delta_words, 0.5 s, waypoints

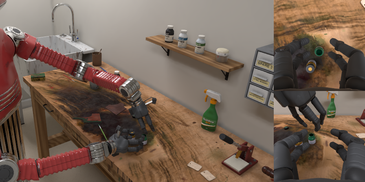R 36 770 1073, 68 17 72, 73 0 -69, 52, tips 18 -34 147, 18 34 147, -18 34 147, -18 -34 147. L 96 778 1177, 42 91 7, 16 0 -99, 46, tips 18 31 147, 18 -31 147, -18 -31 147, -18 31 147. Camera 874, 2 45 89, 100 -5 0

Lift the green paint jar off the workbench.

R right 0 open 1t500500500i500501500m500501500r500499500 L left 1 down 40 tipaway 0 close 1t500501500i500500500m500500500r500500500
